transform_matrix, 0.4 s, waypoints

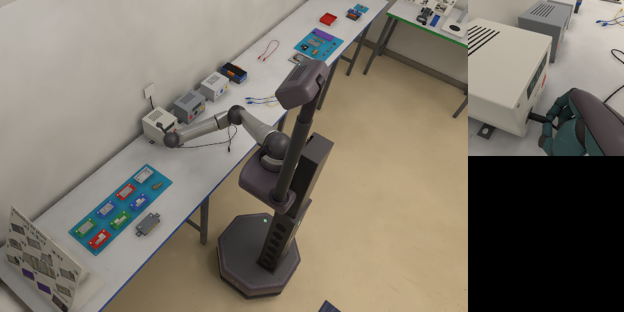R 647 83 32, 45 15 -88, -1 -98 -18, 0, tips 19 45 104, 19 53 108, 7 45 63, -10 43 56, -22 42 50. Base. Camera -295 967 1612, 31 -53 -79, -80 -59 8
matrix: 0.891 -0.014 0.453 0.647 -0.094 -0.984 0.153 0.083 0.444 -0.179 -0.878 0.032; gripper: 0.000; thumb: 0.019 0.045 0.104; index: 0.019 0.053 0.108; middle: 0.007 0.045 0.063; ring: -0.010 0.043 0.056; little: -0.022 0.042 0.050
base: 0.000 0.000 0.000

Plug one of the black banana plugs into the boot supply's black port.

matrix: 0.891 -0.014 0.455 0.647 -0.094 -0.984 0.153 0.083 0.445 -0.179 -0.877 0.032; gripper: 0.011; thumb: 0.018 0.028 0.107; index: 0.018 0.066 0.108; middle: 0.006 0.044 0.074; ring: -0.010 0.041 0.062; little: -0.021 0.039 0.059
